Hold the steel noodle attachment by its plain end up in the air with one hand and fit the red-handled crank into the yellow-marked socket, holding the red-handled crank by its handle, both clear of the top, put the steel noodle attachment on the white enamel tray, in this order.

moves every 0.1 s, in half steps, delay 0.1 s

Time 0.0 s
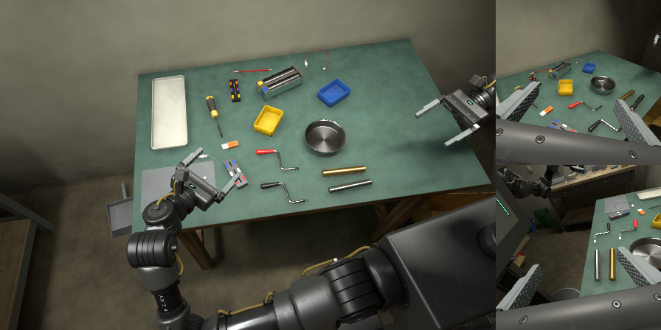C560 R619697388415535460460506591110e726702384 L471687360552525582580519443110e454704254

hold
B500500504
B500500513
B500500526
L498500497 B500500539
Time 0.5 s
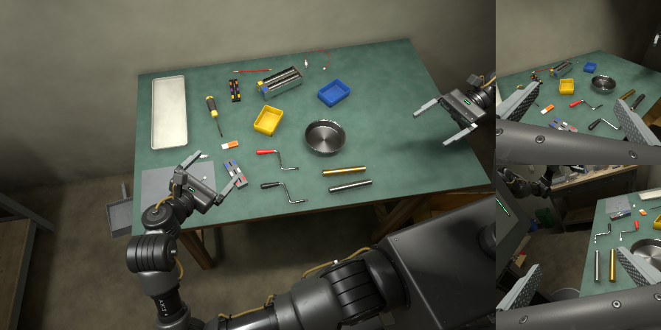C560 R616697389417535457457506590110e722702388 L468687355549526583582519446110e455704249

B500500550
R496500498 L498500497 B500500560
B500500568
L499500498 B500500574
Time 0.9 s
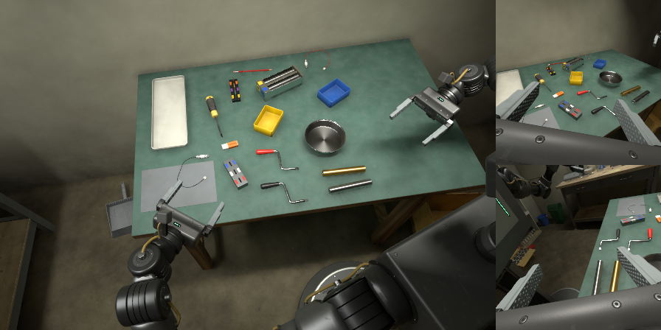C560 R597697388425535444442506581110e702702406 L458687330534525591590519461110e463704223

B500500576
B500500577
R500498500 B500500576
L502500499 B500500574
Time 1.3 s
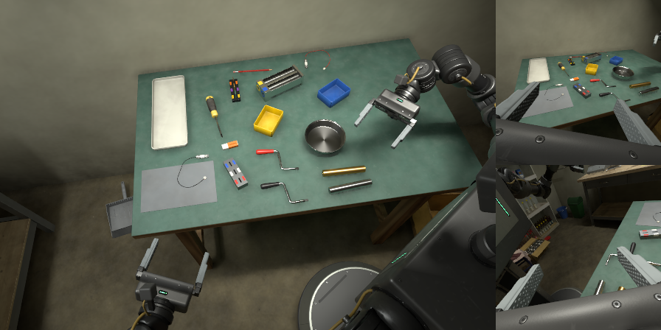C560 R573697383440535428425506566110e672702424 L450687295513525596597519482110e480704192

R500500500 B500500568
B500500560
B500500551
B500500539
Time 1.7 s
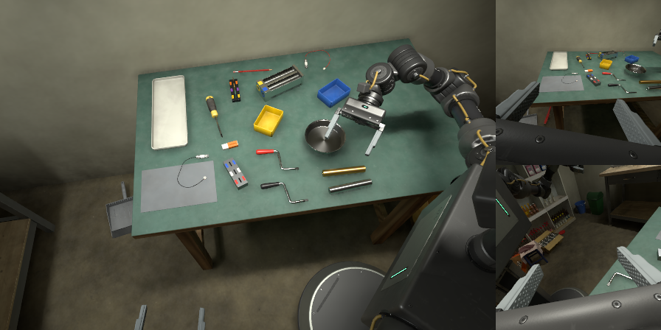C560 R555697375454535419414506551110e645702433 L450687266495525597598519500110e498704170

R502500503 L500498504 B500500527
B500500514
R504500502 L501500506 B503500503
L500500504 B512500494
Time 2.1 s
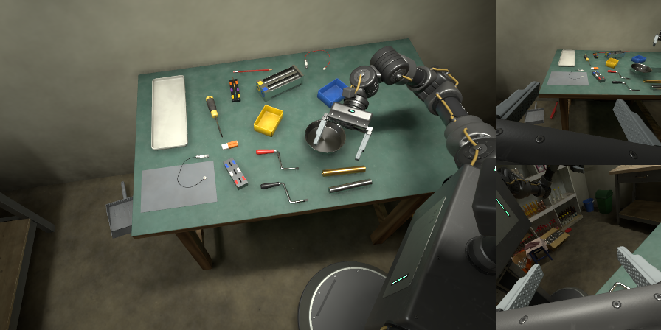C560 R550697372458535416412506547110e637702435 L451687258490525596598519505110e504704165

B524500488
B537499484
B547499480
B555499477
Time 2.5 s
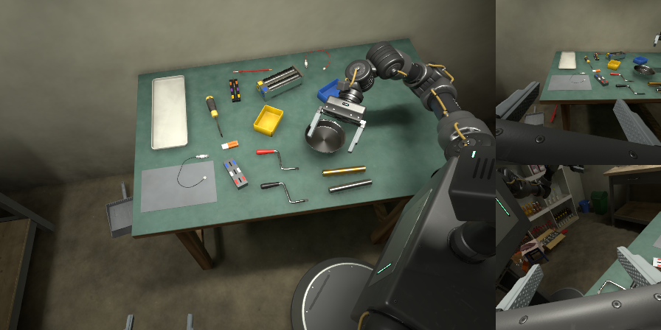C560 R543697383454535418414506551110e632702442 L439687273494525597598519501110e487704178

B562499474
B565498472
L499500503 B566498471
B565498472
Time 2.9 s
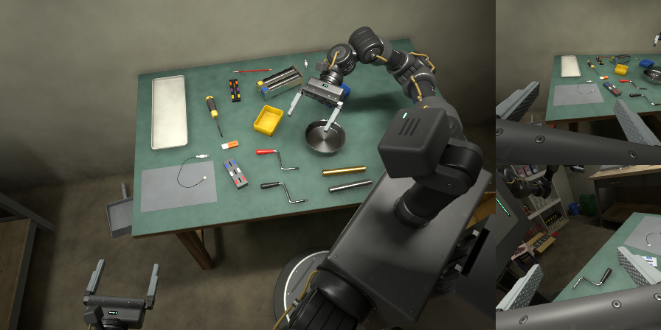C560 R529697404448535422419506558110e623702455 L416687303502525597598519493110e457704204

R501500502 B561498475
B556499476
B547499481
B538499484
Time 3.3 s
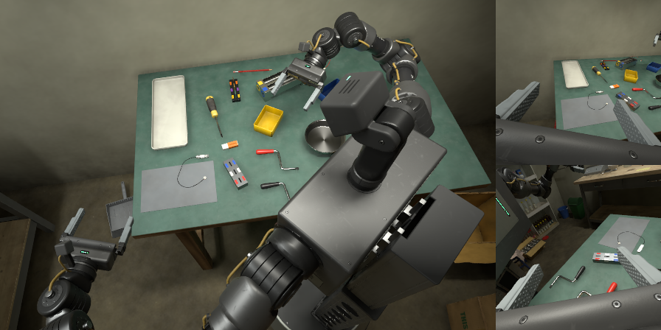C560 R518697423443535426423507563110e616702467 L399687331509526596597518486110e432704228

B526499489
B514500496
hold
hold
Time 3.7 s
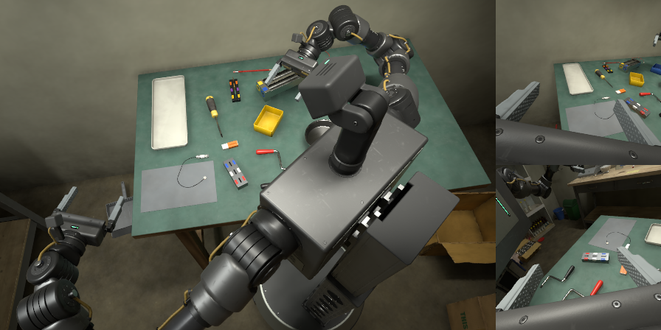C560 R515697430441535427424507565110e614702471 L394687339511526596597518484110e425704236

hold
hold
hold
hold
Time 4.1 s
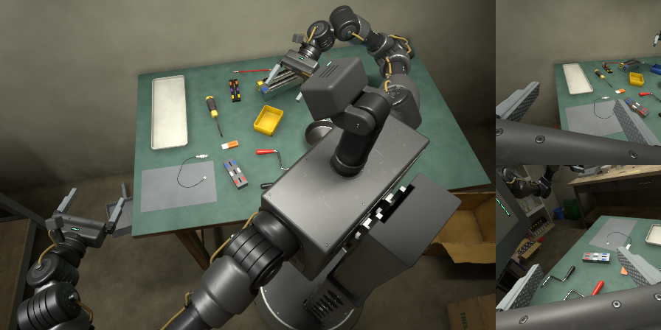C560 R516697429441535427424506565110e614702471 L394687339511526596597519484110e425704236

hold
R502500499500500500496 L503500501500500500460
R501504506 L512506509498504501460
R503508517502502499500 L525514522497508502460
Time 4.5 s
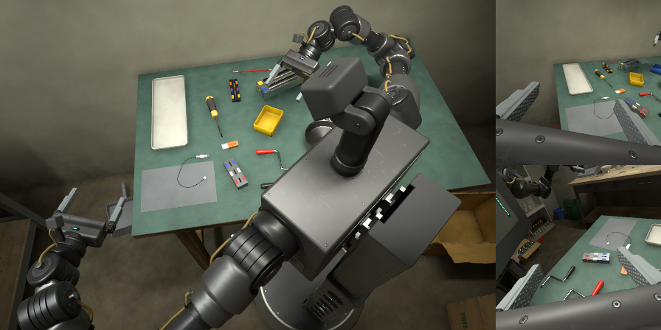C560 R516697429441535427424506565106e614702471 L395687339512526596597519483102e425704236

R507514531503504498500 L547524539495516503460
R510518543504506495500 L566534551491522505460
R513524555506506494500 L579542560489526505469
R513528564506506494500 L581544563489526505500
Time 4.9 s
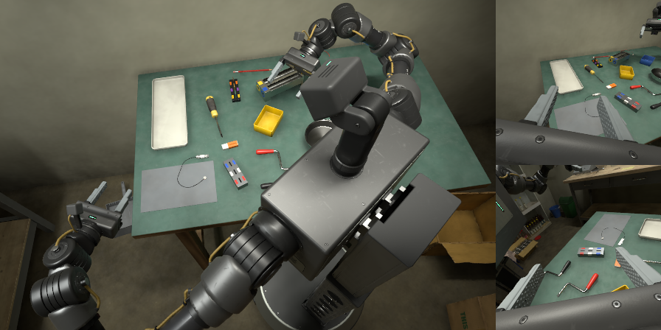C560 R518701437440539430426506567106e617699471 L407694349524532592593520469044e422701238

R514532569507508493500 L582544565489528505500e466488540
R515532571507508493500 L584546566490528506500e460508562
R515532571507508493500 L584544566490528506500e460528581
R515534571507508493500e514470501 L583546564490528506500
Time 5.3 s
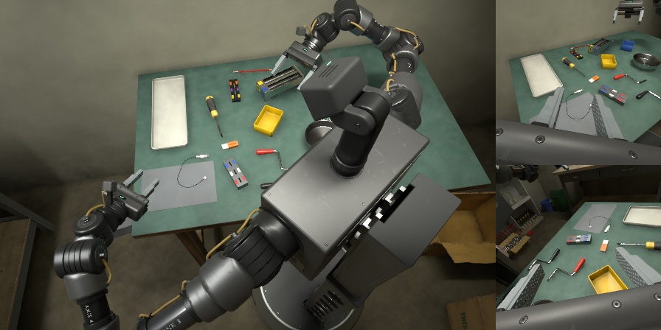C560 R521707451438544435430507571106e619696471 L424703362539539583584521451042e415701250

R515532571509510495500e515464505 L583544564489528505500
R517532570509510495500e511464507 L583546564489528505500
R517532570507508493500e505464504 L582544565490528506500
R517532570507508493500e497468507 L582544565488528507500e475512609
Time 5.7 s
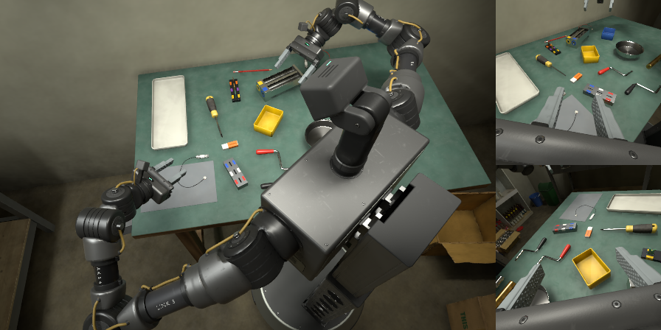C560 R524714465436550441435505576106e621689472 L441712375553547571572519433042e409709272

R515532571507508493500e494472506 L581544563488528507500e479502609
R516534572509510492500e491472508 L582544562487528506500e483494611
R516532572509510492500e489470509 L583544564489528505500e489490612
R516532572507508493500e485470509 L581544563490528506500e496486613
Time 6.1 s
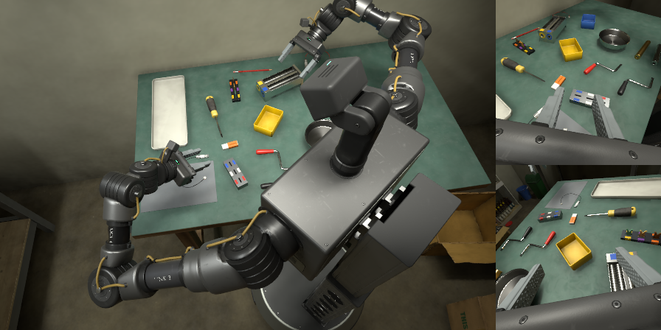C560 R528721480435556448440505580106e620683473 L458721388563555555557516419042e406709295

R516532572507508493500e480472510 L582546562490528506500e504484617
R515532571507508493500e477472509 L581544563490528506500e513484621
R513534567507508493500e477476509 L581544563490526506500e523484622
R510536559509508495500e477480509 L581544563488528507500e528478623
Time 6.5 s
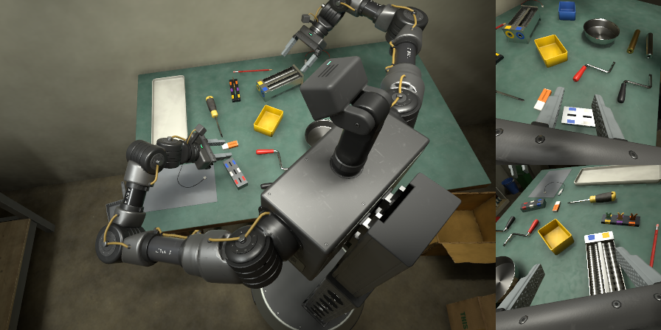C560 R530726493435560453444504583106e616678475 L472729399570560539541512410042e407706313

R505540546507508493500 L580544562488528507500e538476624
R500544531507508493500 L575544557490526506500e548482618
R491546512506508494500 L569550547490524506500
R484546500507506496500 L559556535491522505500e548490583
